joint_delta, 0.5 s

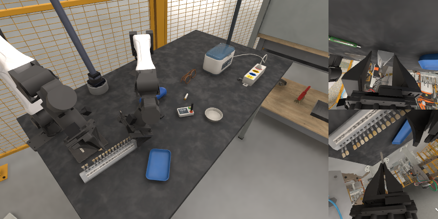R joints 1 -18 125 30 90 30, 389 -275 134, 68 0 -74, 36 87 33, 5. L joints 46 57 47 57 56 -55, 390 -138 19, -22 -58 -78, 95 -31 -4, 58. Camera 718 -403 604, -40 57 -72, 82 58 0

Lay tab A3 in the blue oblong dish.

R507780263568360662495 L444304640588479435517
